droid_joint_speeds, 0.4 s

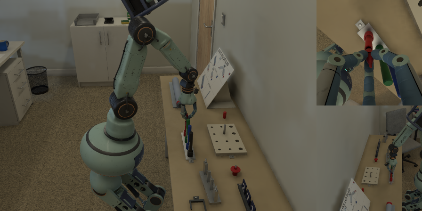R joints -36 1 133 -10 38 95, 248 187 914, 1 0 -100, 62 -79 0, 7, tips 0 -11 146, 11 6 146, -10 5 146. Torso joints 207. Base. Camera 484 -1245 1793, -23 84 -49, 97 26 -1

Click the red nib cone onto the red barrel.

[0.01, 0.09, 0.03, -0.03, -0.12, 0.02, 0.90, 0.000, 0.000, 0.000, -0.001, 0.003, 0.000, 0.001, 0.003, 0.000, 0.000, 0.000, 0.000, 0.000]
